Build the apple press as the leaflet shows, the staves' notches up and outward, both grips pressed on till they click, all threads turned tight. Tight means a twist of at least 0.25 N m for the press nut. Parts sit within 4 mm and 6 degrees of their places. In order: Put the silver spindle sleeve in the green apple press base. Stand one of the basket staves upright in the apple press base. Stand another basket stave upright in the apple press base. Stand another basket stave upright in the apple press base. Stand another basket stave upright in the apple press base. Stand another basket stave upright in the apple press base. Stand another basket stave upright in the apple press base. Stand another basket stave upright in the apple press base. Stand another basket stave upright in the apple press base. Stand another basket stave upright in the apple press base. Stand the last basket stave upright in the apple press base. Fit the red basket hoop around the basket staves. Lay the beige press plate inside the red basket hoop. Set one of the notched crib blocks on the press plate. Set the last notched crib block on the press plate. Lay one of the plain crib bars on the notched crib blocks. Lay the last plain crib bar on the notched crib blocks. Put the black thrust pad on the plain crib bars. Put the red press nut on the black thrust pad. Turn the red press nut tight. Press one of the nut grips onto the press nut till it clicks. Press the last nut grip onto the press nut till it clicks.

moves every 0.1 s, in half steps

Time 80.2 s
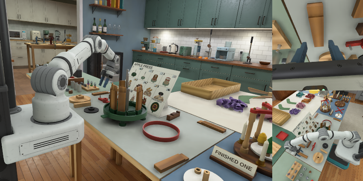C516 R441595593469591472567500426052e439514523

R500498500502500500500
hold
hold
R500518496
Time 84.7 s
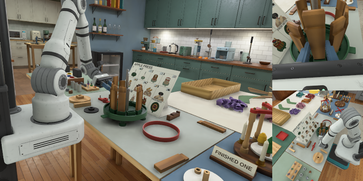C516 R477575500578542454449501414035e425466487

R498502498
R498506498
R500508500
R500510500
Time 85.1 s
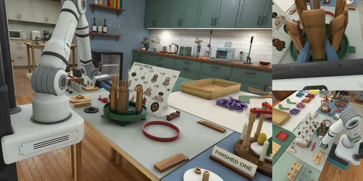C516 R477576500578542454449501414035e425467488

R500510500
R500510500500500500500
R500510500
R500510500
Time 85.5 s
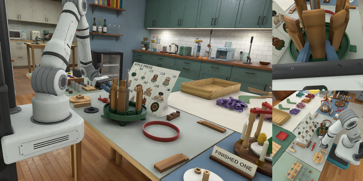C516 R477578500578542454449501414035e426468490

R500510500
R500510500
R500510500
R500510500
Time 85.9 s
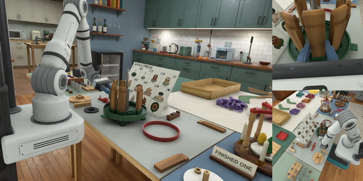C516 R477581500578542454449501414035e426470492

R500510500
hold
hold
hold
R500500500500500500510
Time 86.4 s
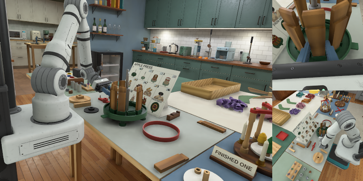C516 R477582500578542454449501414035e426471493

R500500500500500500508
hold
hold
hold
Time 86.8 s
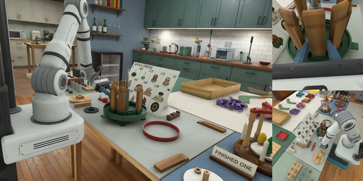C516 R477582500578542454449501414043e426471493

hold
R492496504
R479488513
R467484525500498502500
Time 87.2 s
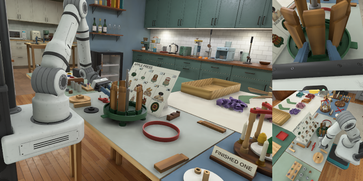C516 R475581501578542454449501414043e425470492

R464486538498494506500
R472494557495482514509
R486508585491468526500
R496520604489456534500
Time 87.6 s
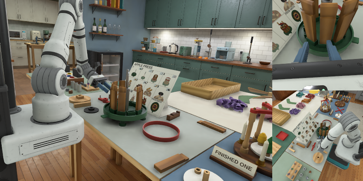C516 R469579511579547460458495410043e421469491

R501524616490450536500
R499524618492446536500
R499524622494444536500
R497526622498444536500
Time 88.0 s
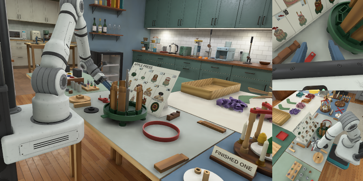C516 R469585539573568488502481402052e422469492

R497526622502444536500
R493526620505444534500
R493526616507446530500
R492524604509452526500
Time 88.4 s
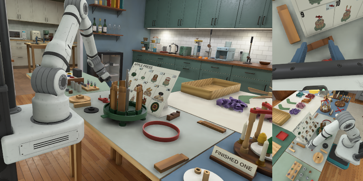C516 R468590564554583515544488411052e427472494

R496520590513458519500
R499516568513468513500
R500516546508478508500
R501514526504488504500
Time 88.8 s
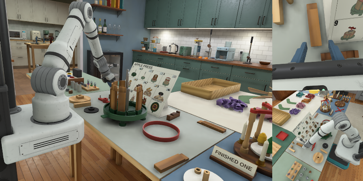C516 R467594579539586533565499424052e431476498

hold
hold
R500500500
hold
